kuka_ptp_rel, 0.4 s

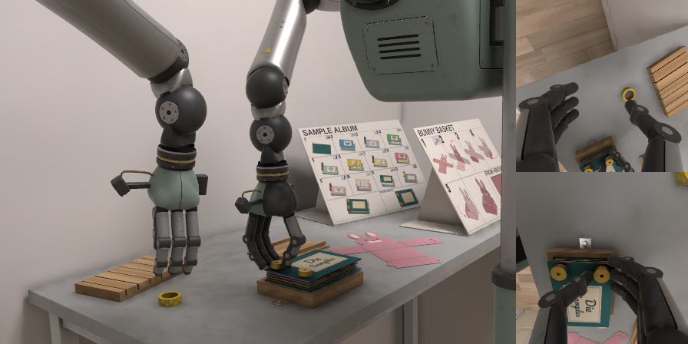R joints 100 -9 -132 108 -45 -3 -160, 348 35 69, -1 0 -100, 100 5 -1, 23, tips 0 -21 145, 23 18 147, 0 19 147, -23 19 146. L joints 93 56 -120 133 -65 -29 -44, 398 255 127, 22 2 -98, 88 -44 19, 69, tips 0 44 145, 23 -43 147, 0 -43 147, -23 -43 147. Torso joints 826. Base. Camera -289 830 376, 64 -76 -14, -77 -64 -4

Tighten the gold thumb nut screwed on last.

R: PTP_REL {A1 -5.03, A2 4.10, A3 5.41, A4 -0.61, A5 -7.30, A6 -2.97, A7 37.08}
R: GRIP(2.8)
R: SET_thumb({thumb_x 0.0, thumb_y 19.0, thumb_z -8.8})
R: SET_index({index_x 0.0, index_y -9.6, index_z -4.1})
R: SET_middle({middle_x 0.0, middle_y -9.8, middle_z -3.8})
R: SET_ring({ring_x 0.0, ring_y -9.0, ring_z -4.0})
L: GRIP(69.9)
